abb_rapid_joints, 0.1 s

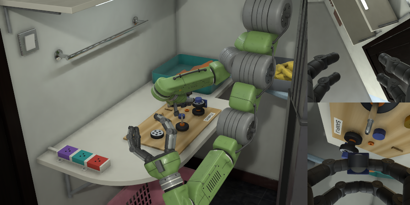R joints -24 -15 48 49 61 164 117, 362 -241 892, -26 -78 -57, 95 -10 -30, 17, tips 19 -16 131, 18 17 131, -18 5 131, -18 -5 130. L joints 60 24 -4 53 -115 159 -25, 409 451 1153, 43 -53 73, 89 11 -45, 61, tips 19 39 147, 18 -39 147, -18 -39 147, -18 39 147. Torso joints 807. Base. Camera 233 1407 1697, 14 -89 -44, -99 -14 -4
T_ROB_R: MoveAbsJ [-23.7,-14.8,48.2,49.1,61.4,164.4,117.3], vmax, fine, tool0;
T_ROB_R: g_MoveTo 16.9;
T_ROB_R: Set_thumb [19.5,-16.4,131.1];
T_ROB_R: Set_index [18.4,16.5,131.4];
T_ROB_R: Set_middle [-18.4,4.9,130.6];
T_ROB_R: Set_ring [-18.4,-5.0,130.3];
T_ROB_L: MoveAbsJ [60.4,24.5,-4.5,53.1,-114.8,158.6,-25.2], vmax, fine, tool0;
T_ROB_L: g_MoveTo 61.3;
T_ROB_L: Set_thumb [18.8,38.5,146.6];
T_ROB_L: Set_index [18.4,-38.8,146.7];
T_ROB_L: Set_middle [-18.4,-38.8,146.7];
T_ROB_L: Set_ring [-18.4,39.0,146.6];
Set_torso [807.3];
Set_base [0.0,0.0,0.0];

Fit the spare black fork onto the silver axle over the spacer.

T_ROB_R: MoveAbsJ [-26.0,-13.3,57.7,31.8,62.8,165.5,136.0], vmax, fine, tool0;
T_ROB_R: g_MoveTo 2.3;
T_ROB_R: Set_thumb [18.7,-1.4,121.2];
T_ROB_R: Set_index [19.9,-6.5,116.4];
T_ROB_R: Set_middle [-18.4,-16.8,114.7];
T_ROB_R: Set_ring [-18.4,16.0,115.3];
T_ROB_L: g_MoveTo 61.8;
T_ROB_L: Set_thumb [18.8,38.7,146.6];
T_ROB_L: Set_index [18.4,-38.6,146.7];
T_ROB_L: Set_middle [-18.4,-39.4,146.7];
T_ROB_L: Set_ring [-18.4,39.5,146.6];
Set_base [-0.1,0.1,0.0];
